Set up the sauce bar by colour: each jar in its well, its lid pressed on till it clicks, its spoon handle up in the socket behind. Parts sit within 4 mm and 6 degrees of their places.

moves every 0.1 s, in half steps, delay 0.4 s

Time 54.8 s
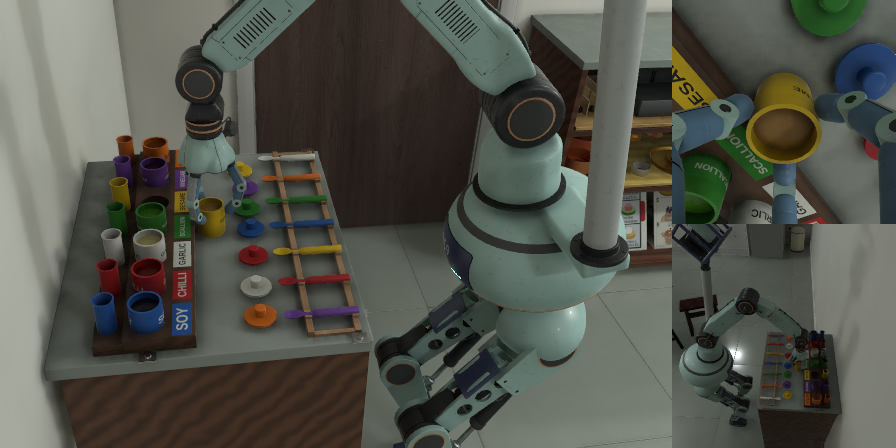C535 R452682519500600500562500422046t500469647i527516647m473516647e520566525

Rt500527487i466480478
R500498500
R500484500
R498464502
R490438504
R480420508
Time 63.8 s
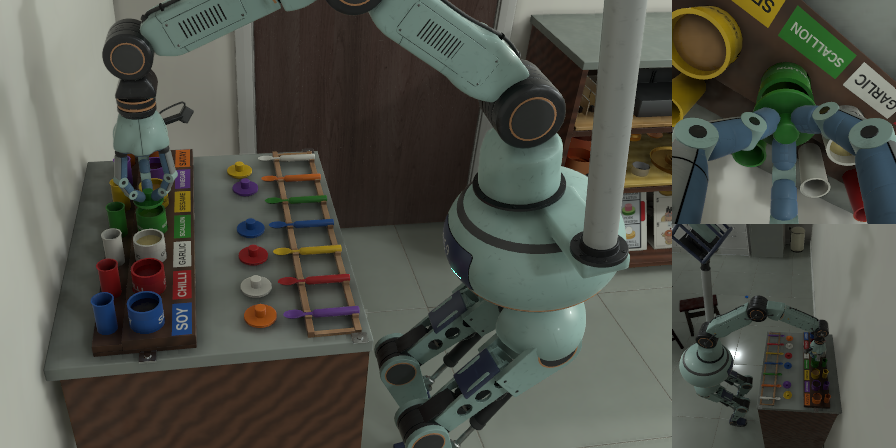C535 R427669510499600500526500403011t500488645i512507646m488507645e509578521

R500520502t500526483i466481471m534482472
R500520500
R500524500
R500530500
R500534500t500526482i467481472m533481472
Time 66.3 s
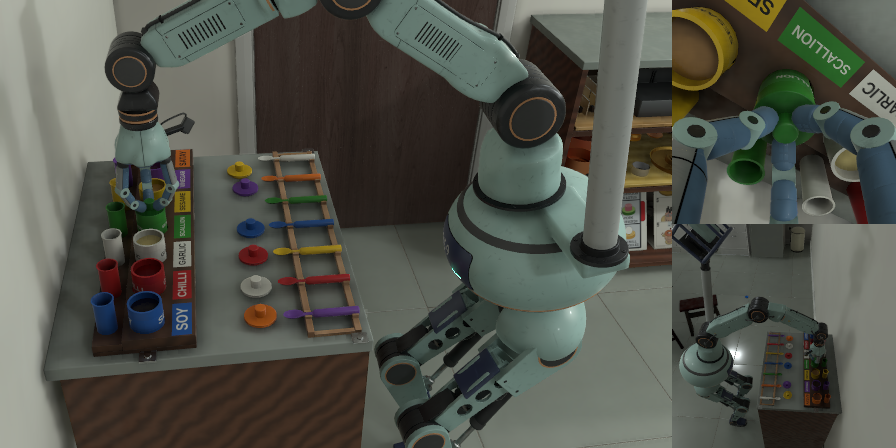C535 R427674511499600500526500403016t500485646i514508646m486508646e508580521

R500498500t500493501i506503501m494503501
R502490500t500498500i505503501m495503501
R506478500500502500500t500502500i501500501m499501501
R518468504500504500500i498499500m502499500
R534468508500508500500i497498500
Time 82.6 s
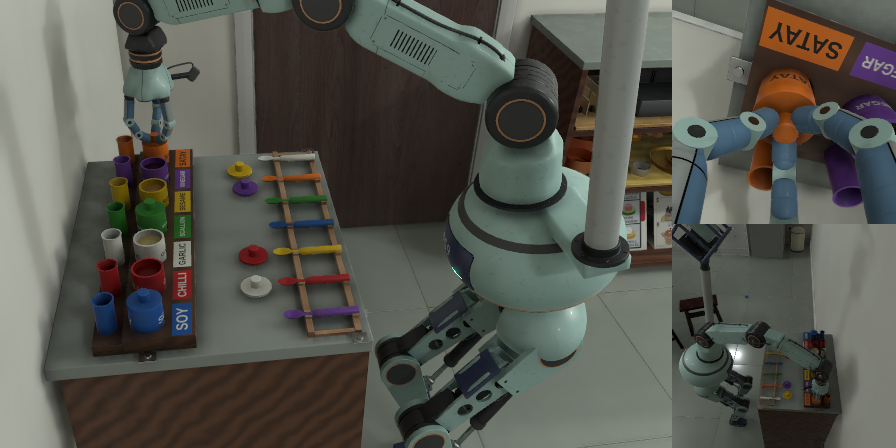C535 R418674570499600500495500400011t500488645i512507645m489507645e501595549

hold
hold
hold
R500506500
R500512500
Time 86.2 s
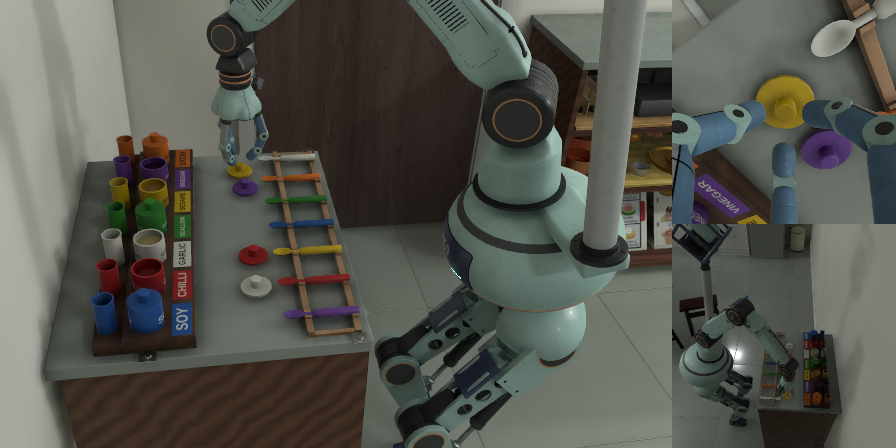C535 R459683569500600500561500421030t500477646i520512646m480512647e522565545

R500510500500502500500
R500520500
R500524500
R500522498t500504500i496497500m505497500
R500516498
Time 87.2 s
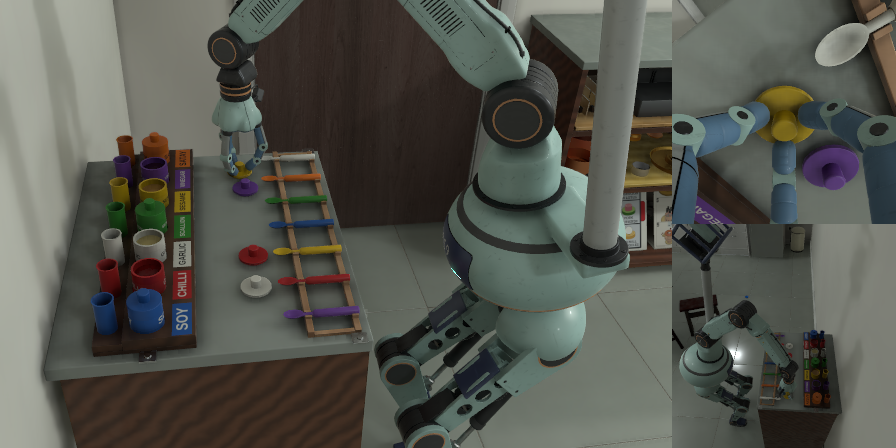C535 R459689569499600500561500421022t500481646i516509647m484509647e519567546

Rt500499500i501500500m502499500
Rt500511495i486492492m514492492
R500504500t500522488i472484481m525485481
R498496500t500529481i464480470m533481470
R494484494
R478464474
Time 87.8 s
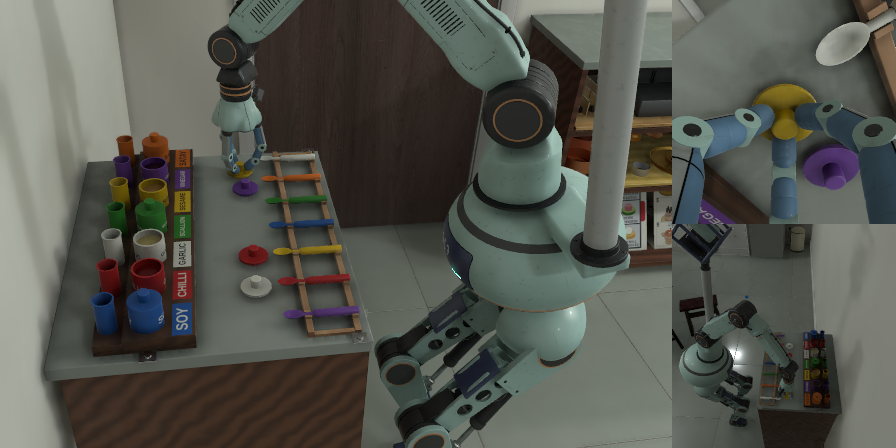C535 R459689569499600500561500421014t500484646i515508646m489506646e519567546

R460448454i467479471
R443444439500498500500
R435450429
R431456425
R431460425
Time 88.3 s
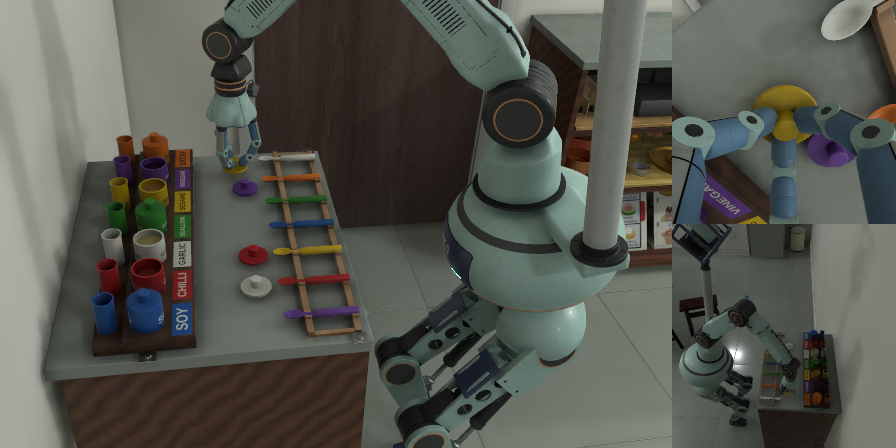C535 R453680562499600500561500421010t500486645i513508646m490505645e520566543

R429466423498498500500
R429472421
R437486429
R445496439
R466504462500498502500
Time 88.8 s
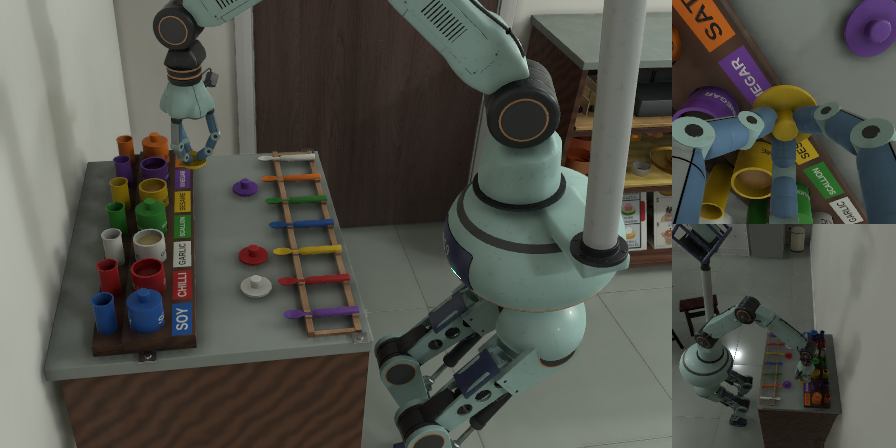C535 R436670543500600500562500421010t500486645i513508646m490505645e514571535

R486508486
R498506498
hold
hold
R500510500
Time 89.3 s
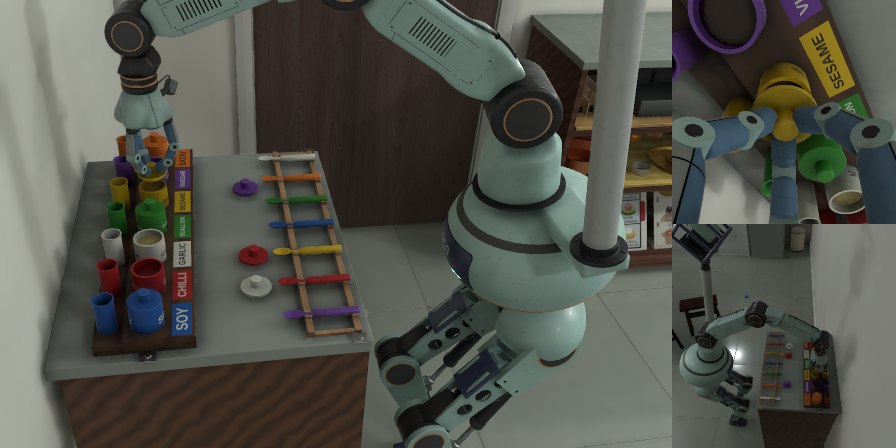C535 R424669530500600500563500422010t500486645i513508646m490505645e507580530

R500520498
R500524498
R500522500
R500520500
R500522500t500526483i467478471m532483472
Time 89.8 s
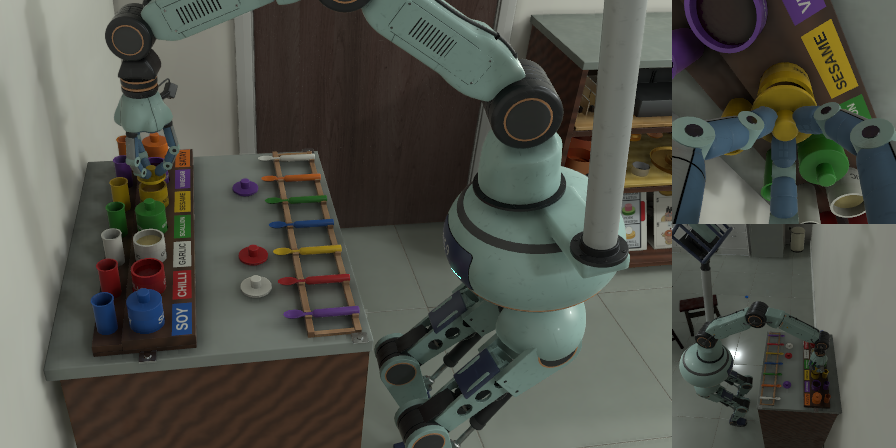C535 R424671530499600500563500422010t500486645i513508646m490505645e507580530

R500524500
R500530500i467480472m532482471
R500534500
hold
R500522500
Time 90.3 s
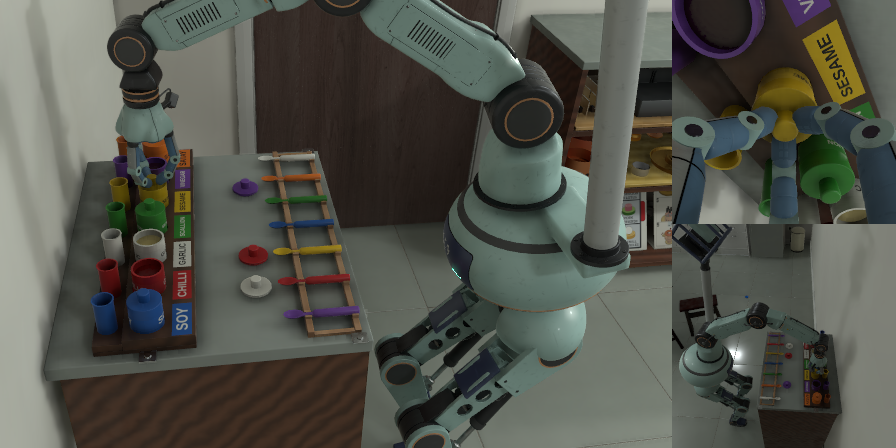C535 R424674530499600500563501422010t500486645i512508645m490505645e506582530

R500508500
R500494500
R500482500
R500482500
hold
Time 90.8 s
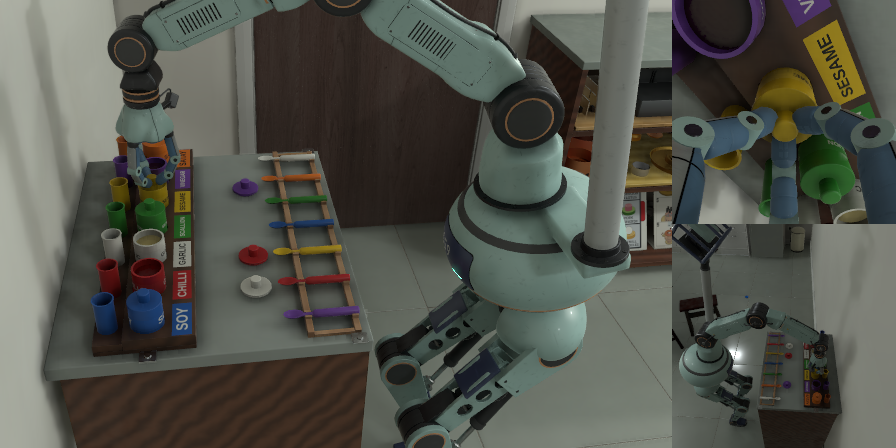C535 R424674530499600500563501422010t500486645i512508645m491505645e506582529

R500498500
hold
hold
hold
R500506500
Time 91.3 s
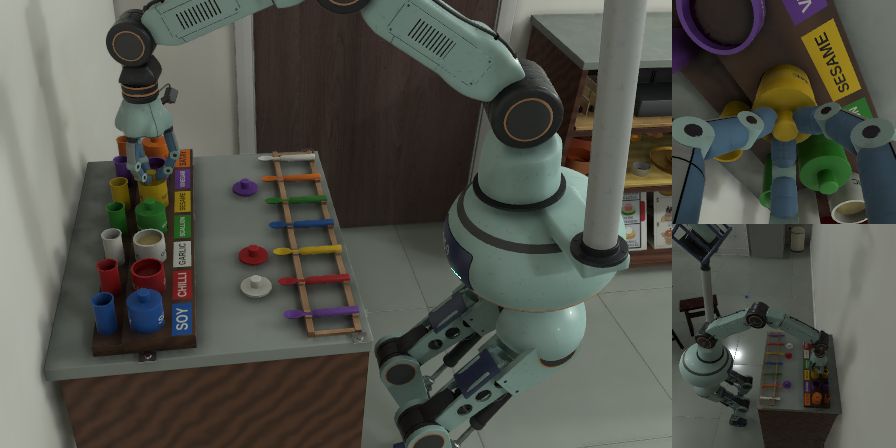C535 R424672530499600500563500422010t500486645i512508645m491505645e507581530

R500514500
R500514500
R500508500t500521488i474484481m525485480
Rt500507497i490494495m510495495
R500500500t500499500i501500500m499500500
Rt500497500i503501500m498502500
Rt500495500i504502500m496502500
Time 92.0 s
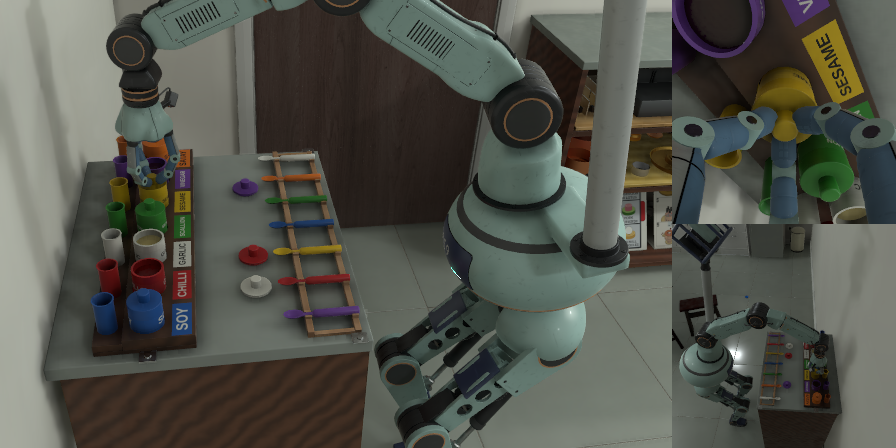C535 R424674530499600500563500422010t500486645i512508645m491505645e506582530

Rt500493500i506503500m491505500
Rt500492501i507503501m490506501
Rt500492501i507503501m493504501
R500498500t500494501
R502490502
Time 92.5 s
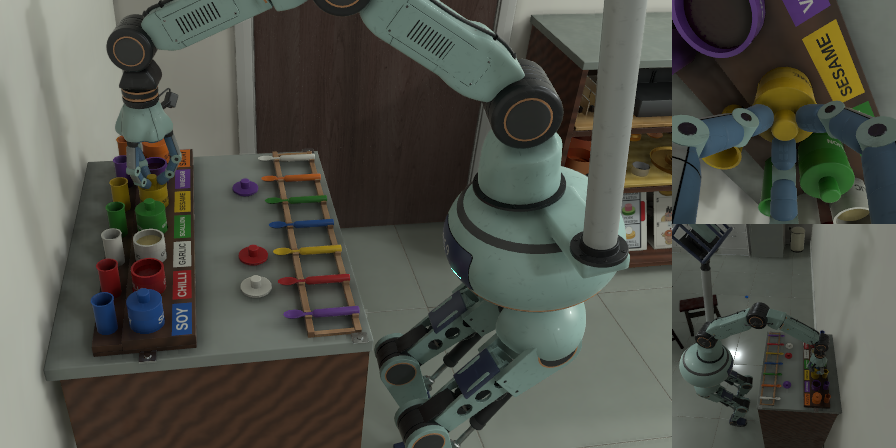C535 R424674530499600500563500422020t500481645i516510645m486508645e506582530

R504478504500502500500t500507498i492495497m508496497
R518468510t500518493i480488490m519489490
R534466520500504500500t500504499i495498499m505497499
R556480533500508500500t500510496i488493494m512493494
R574498543500512498500t500492504i510506506m488507506
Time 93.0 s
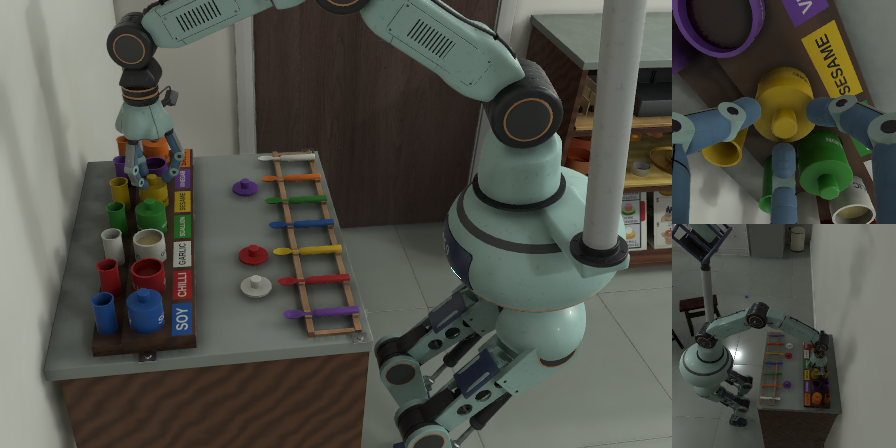C535 R424672530499600500562500422033t500474646i522512646m481511646e507580530

R585516549500512498500
R582528547500510500500
R580536545500510500500
R578542545500512498500
R572548543500510498500i501501500
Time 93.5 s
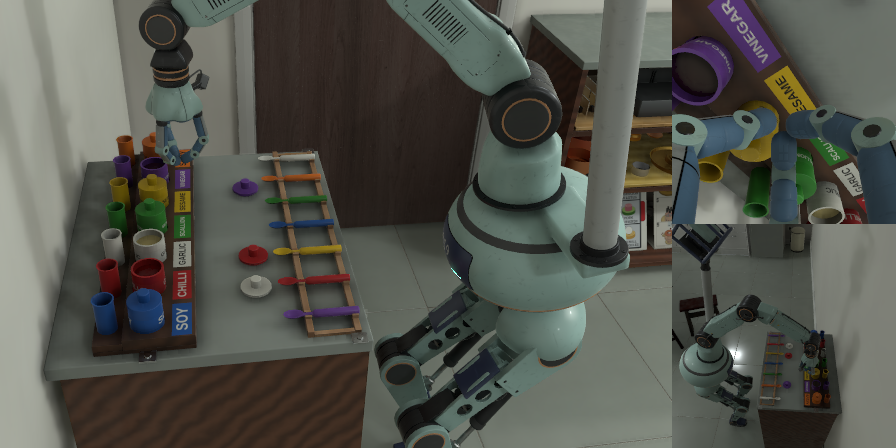C535 R443670541499600500555500417023t500479646i517509646m483509646e518567533

R564548537502508500500
R542534524502506500500
R520520510
hold
hold
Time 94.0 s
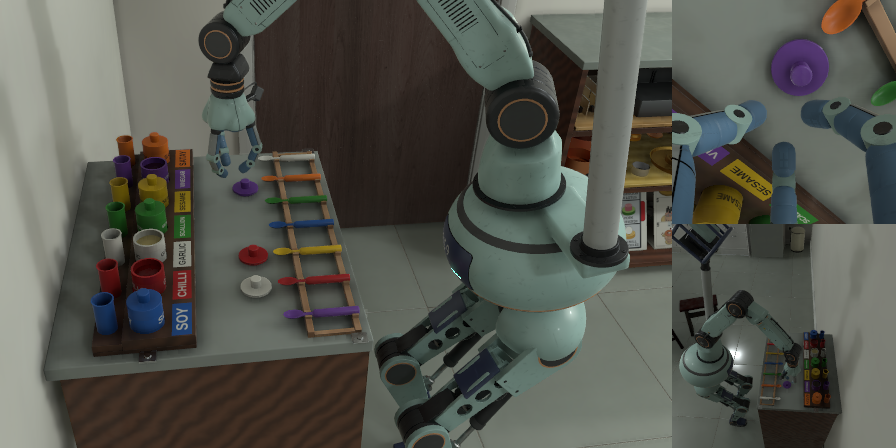C535 R461681551499600500548500412029t500478646i519511647m480511647e525561537

hold
R500500500
R500502500
R500512502
R500520502
R500524500
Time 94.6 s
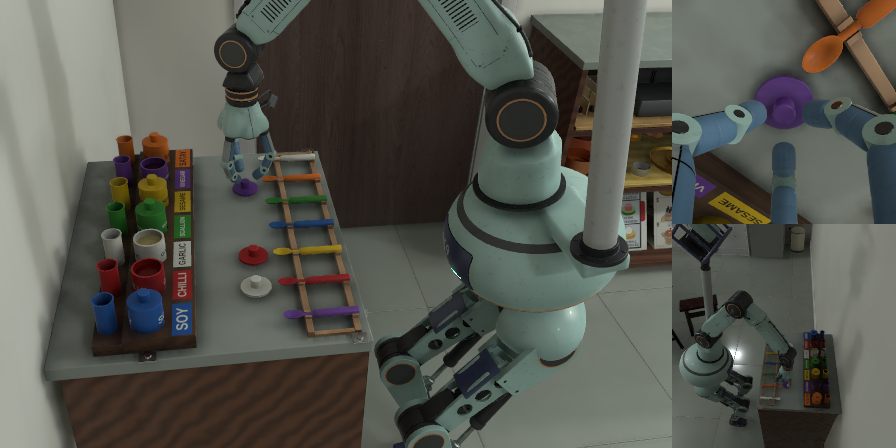C535 R464683553499600500547500412029t500478646i520512647m480511647e525561538

R500522500500502500500t500504500i496497500m505497500
R500514500
R500508500t500504500i496497500
R500506500t500504500i495498500m505497500
Rt500504500i496498500m505498500
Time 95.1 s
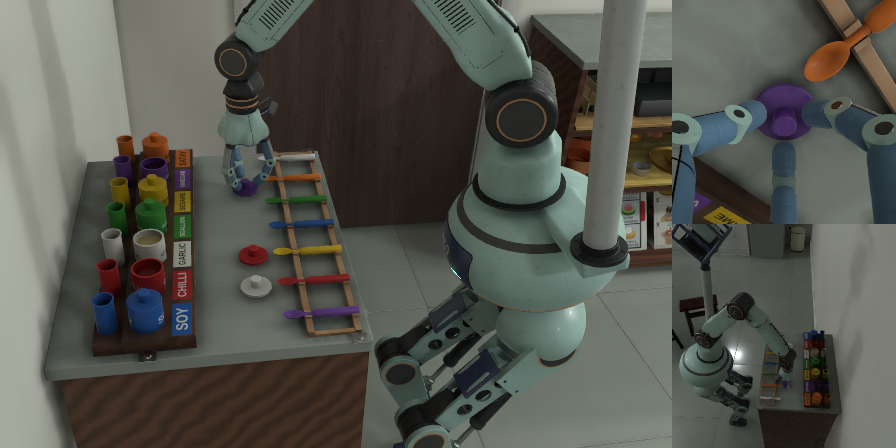C535 R464688553499600500547500411028t500478646i519511647m481511647e523563538

Rt500504500i496498500m504498500
Rt500504500i500501500m502499500
Rt500505497i492496496m508496496
Rt500516491i478488486m521488486
R500504500t500525483i467481473m532481473
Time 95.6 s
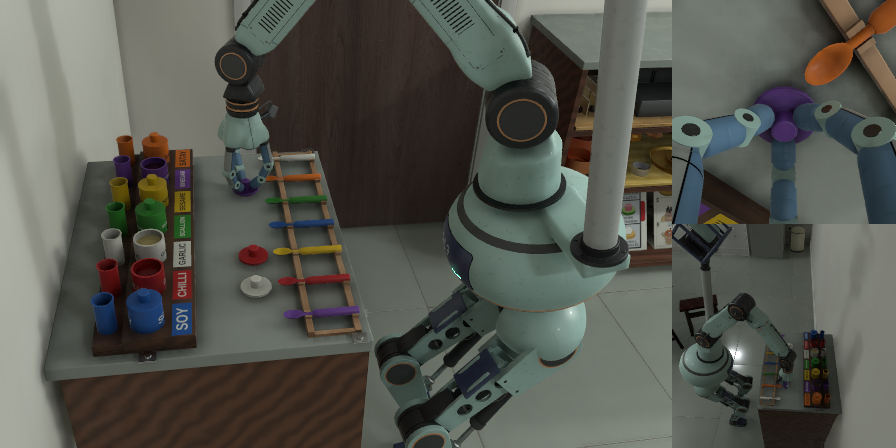C535 R463689553499600500546500411015t500485647i514508647m487507647e522563538

R498492500t500527482i466480471m533481470
R492476500m533481471
R470454498
R444440497
R420440495m533482472
R404448493
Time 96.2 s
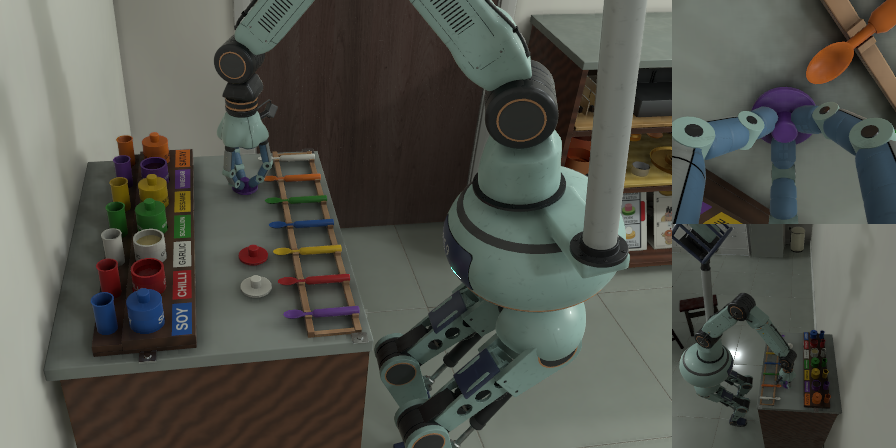C535 R462685553499600500546500411011t500487645i512507645m489506645e523562538

R396458491500502500500
R394468493
R396478493
R406486493
R438496495
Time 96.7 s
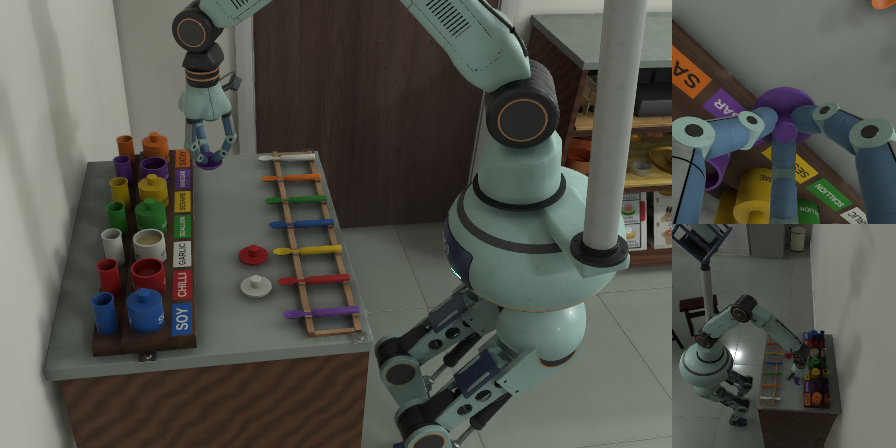C535 R438671551500600500546500411011t500487645i512507645m489506645e517568538

R470504498
hold
hold
hold
R498508500
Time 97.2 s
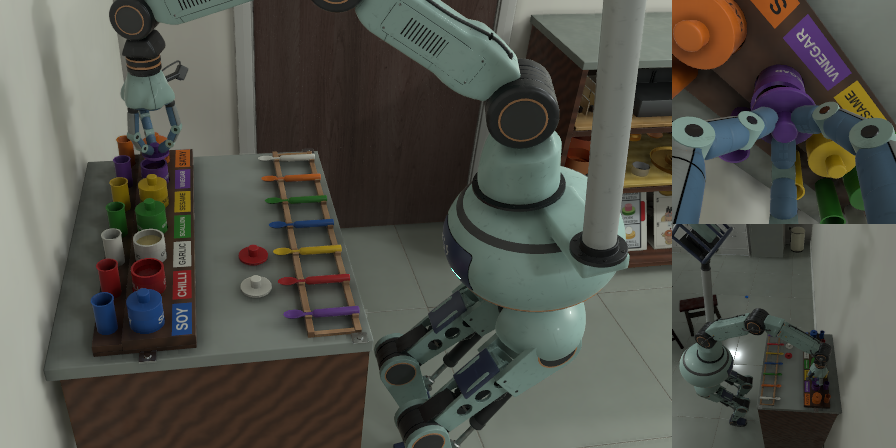C535 R421669550500600500546500411011t500487645i512507645m489506645e505584539

R498516500
R498518500
R500518500
R500520500
R500522500
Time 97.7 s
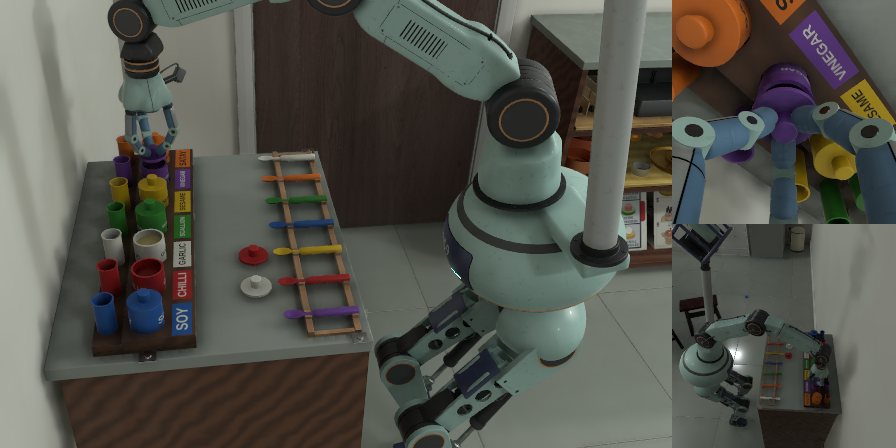C535 R421671550499600500545500411011t500487645i512507645m489506645e504585539

R500522500
R502526500
R502530500
hold
R500518500
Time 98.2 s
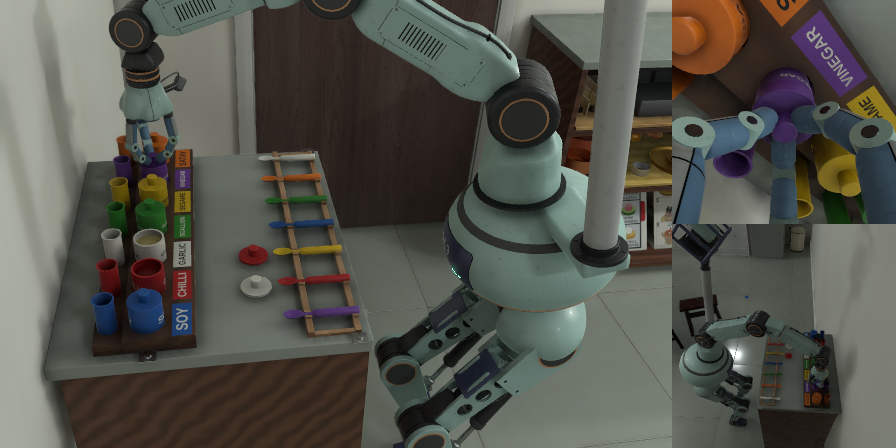C535 R421674550499600500546501411011t500487645i512507645m489506645e503586539

R500504500
R502490500
R502480500
R500480500500502500500
hold
hold
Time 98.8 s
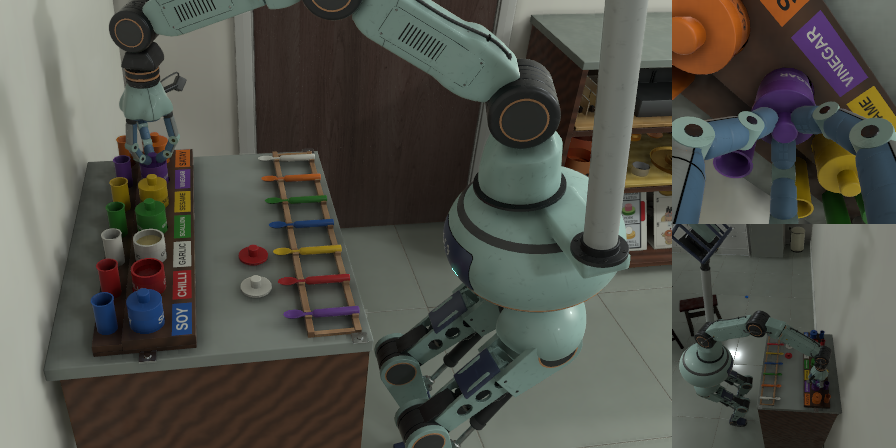C535 R421674550500600500546500411011t500487645i512507645m489506645e504586539

R500498500
hold
hold
R500506500
R500514500
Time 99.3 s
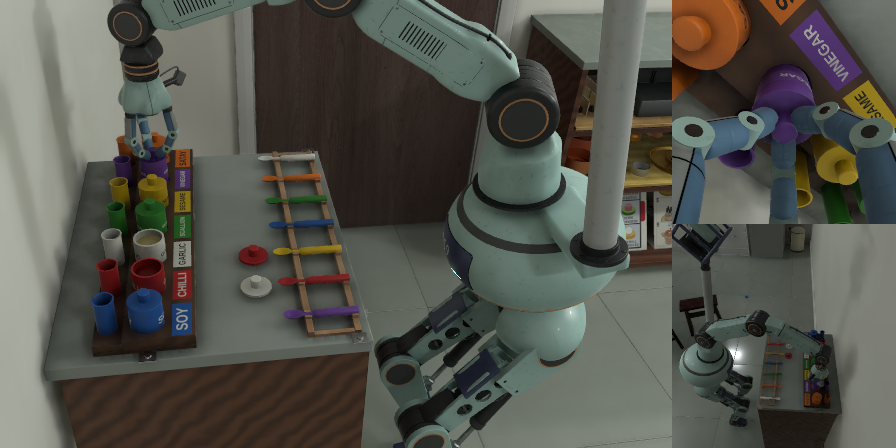C535 R421671550500600500545500411011t500487645i512507645m489506645e504585539

R500514500
R500510500t500520488i474485481m526485480
Rt500507497i490494495m510494495
R500498500t500499500i501500500m499500500
Rt500497500i502501500m498502500
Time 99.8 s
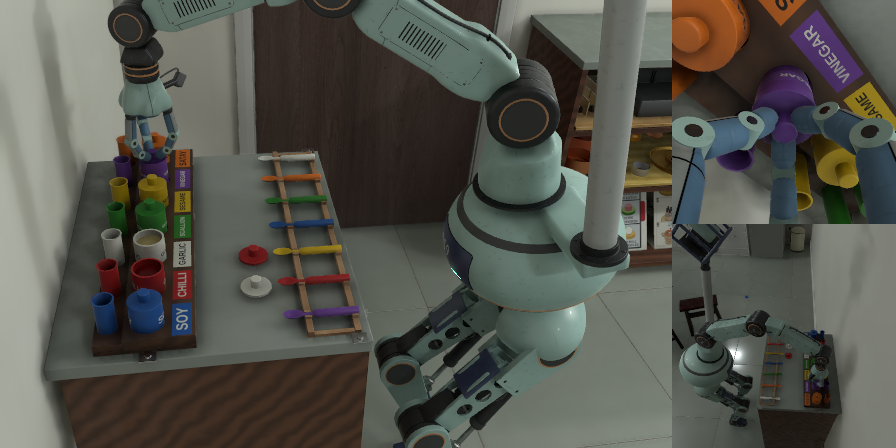C535 R421673550500600500545500411011t500487645i512507645m489506645e504586539

Rt500496500i504502500m496503500
Rt500493500i505503500m493505500
Ri505503500
Rt500496501
R502498500i502501501
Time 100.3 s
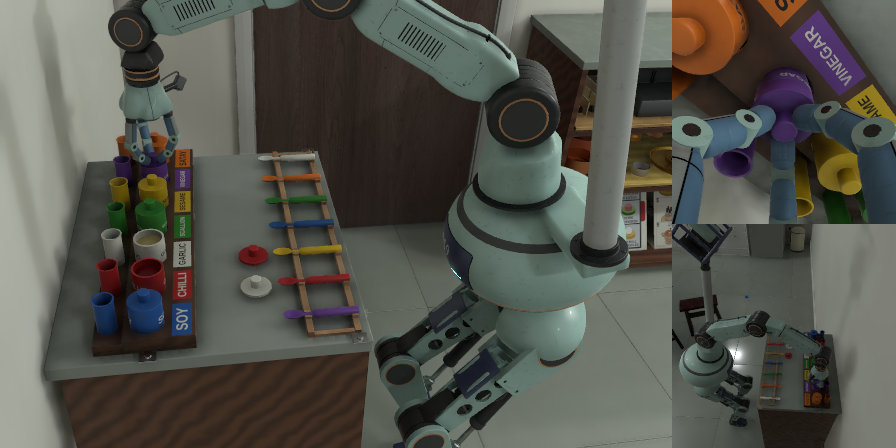C535 R421674550500600500545500411016t500483646i515508646m487507646e504586539

R502486498
R506472494500498500500
R518460484500492500500
R532454468500488500500
R549464447500482500500
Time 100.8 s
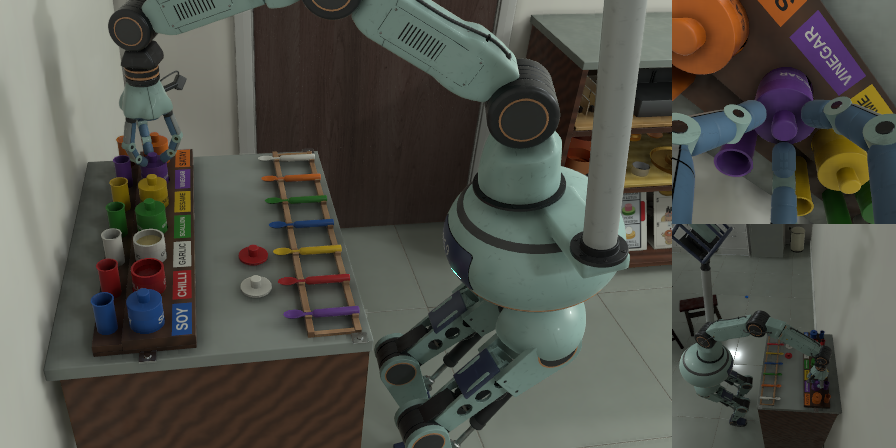C535 R421672550499600500545500411030t500477647i520511647m480511646e504585539

R565482433500476498500
R573498427500472498500
R573512427498472500500
R571520427498474500500
R571526427500474498500
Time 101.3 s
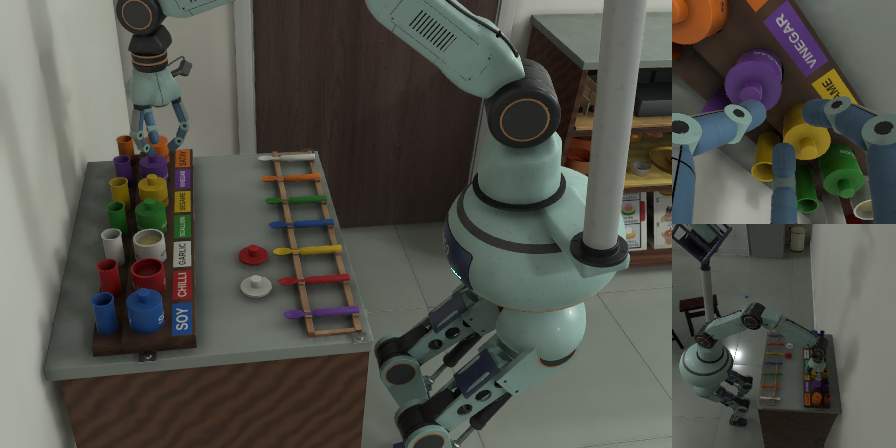C535 R432663539499600500557500418030t500477647i520511647m480511646e514572533

R571530427500474498500
R569534429500474500500
R569538431500474500500
R567540433498476498500
R563542435498476498500
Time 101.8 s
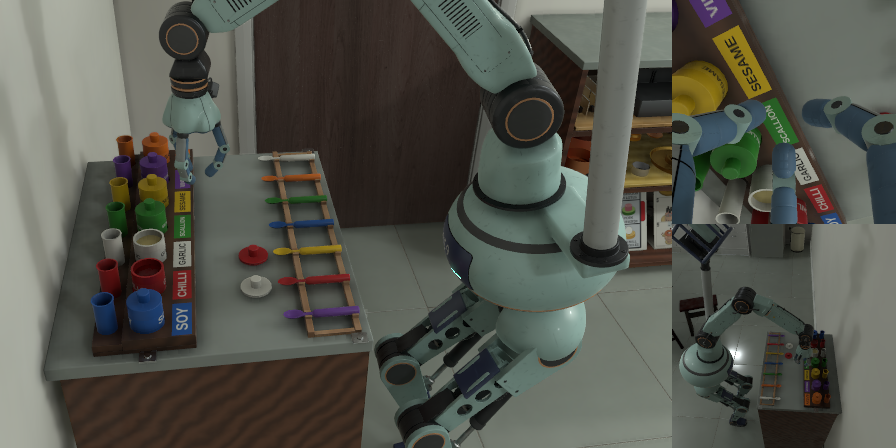C535 R451669519499600500576500435030t500477647i520511647m480511646e525561525

R557542443500478500500
R538532464500486500500
R518520482498494500500
R506510494
hold
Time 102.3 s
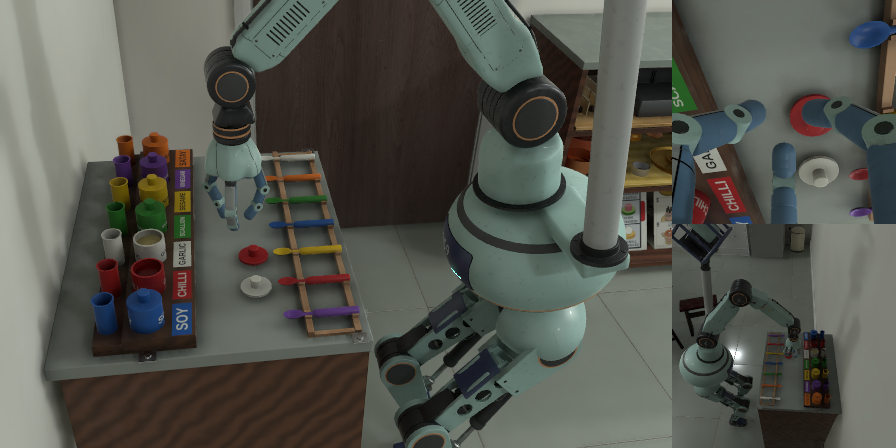C535 R469680501499600500589501454030t500477647i520511647m480511646e530558518

R500500500
hold
R500502500
R502510500
R502520500502498498500
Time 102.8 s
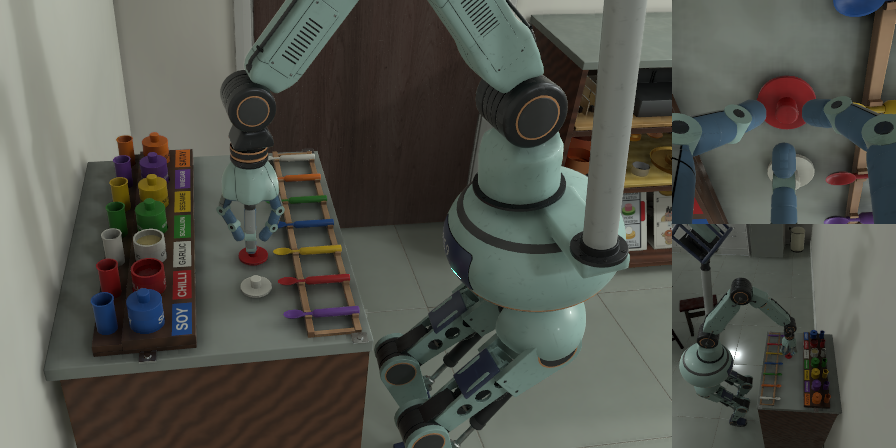C535 R472683498499600499590500456030t500477647i520511647m480511646e530558517

R502524500
R500522500t500505500i495497500m503498501
R500514500
R500508502t500505500i495497500m504498500
Rt500505500i495497500m505497500
R500506500t500505500i495497500m505497500
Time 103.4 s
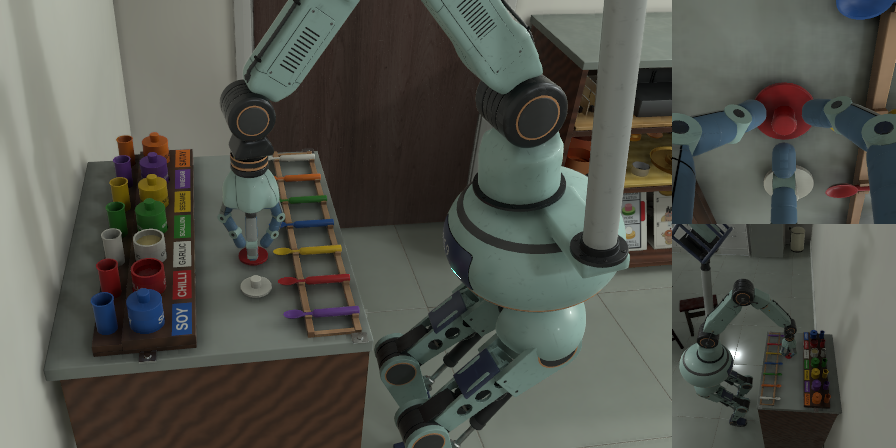C535 R472688498500600500590500457029t500478647i520511647m480511646e527561516

Rt500505500i495497500
Rt500501500i499500500m505497500
Rt500506497i493496496m507496496
Rt500517491i479488486m521488487
R500504500t500527483i467481473m531482474
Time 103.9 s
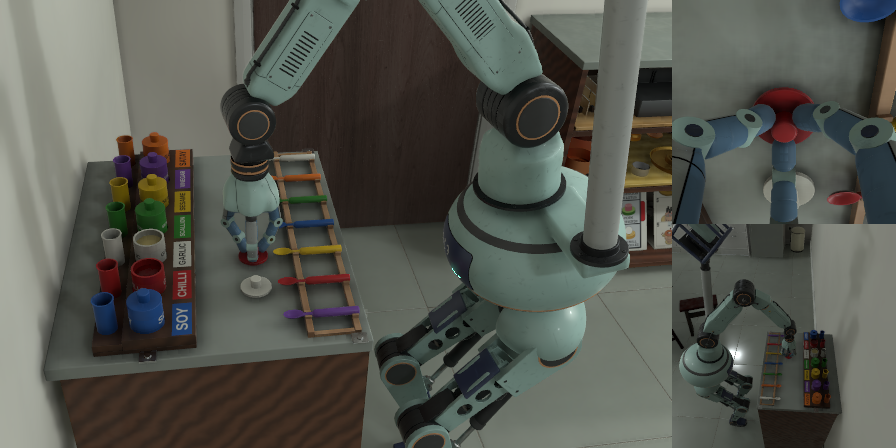C535 R472688499500600500590500457015t500485647i513508647m486508647e527561516

R498496498t500529480i464480468m534481470
R494484494t500528481i465480469
R476464482m533481471
R456450468t500522486i471482477m528484478
R440446457500502500500t500519489i474484481m525486482
R431450449
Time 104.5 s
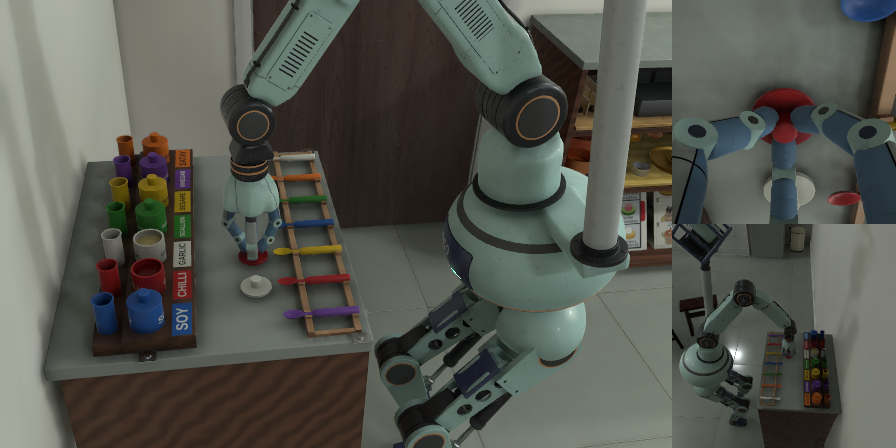C535 R472688498500600500590500457011t500487646i512507646m488507646e527561516

R425456445
R421460443500502500500t500521487i472483479m526485480
R421466443t500523486i471483477m528484478
R421472443498502502500t500525484i468481473m531483475
R429484449498502502500t500528482i465479469m533481471
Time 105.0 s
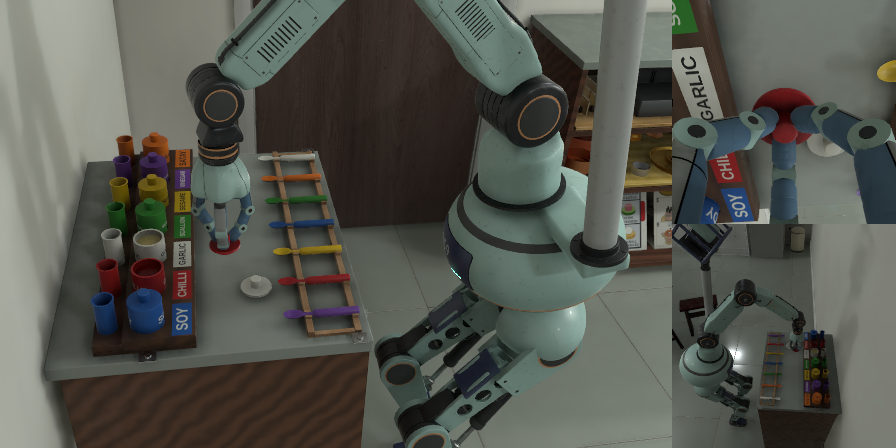C535 R457675488500600500590500456011t500487646i512507646m488507646e524565512

R442496459
R464504474t500527482
R484508488
hold
hold
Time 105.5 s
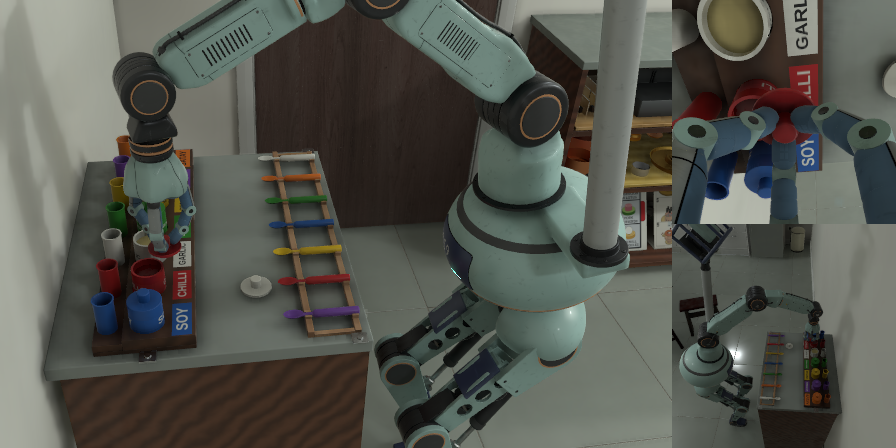C535 R436668472501600500589499455011t500487646i512507646m488507646e512580504

R500500500
hold
R500502500
R500510500
R502520502
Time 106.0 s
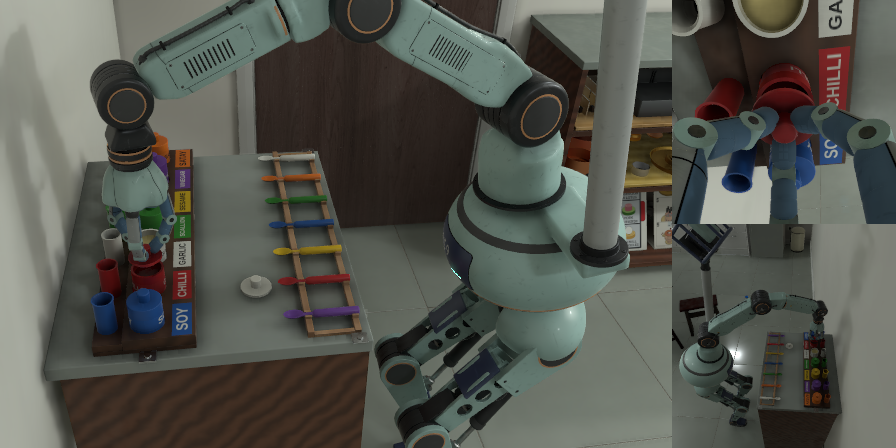C535 R434669471500600500589500455011t500487646i512507646m488507646e511582503

R502522502
R500520500
R500520500
R500522500
R500524500
R500530500
